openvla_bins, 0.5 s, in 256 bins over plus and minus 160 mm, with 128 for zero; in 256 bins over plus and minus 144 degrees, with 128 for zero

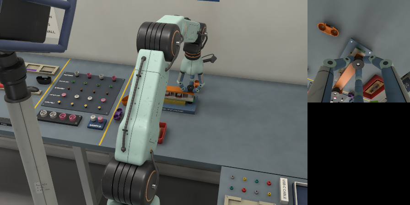R 149 -59 1454, 2 76 65, -18 64 -75, 25, tips 0 -21 146, 16 10 145, -18 10 147. Base. Camera 1002, -2 -76 -65

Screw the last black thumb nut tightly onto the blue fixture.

128 128 128 127 99 103 71 128 122 128 133 131 129 123 131 128 128 128 128
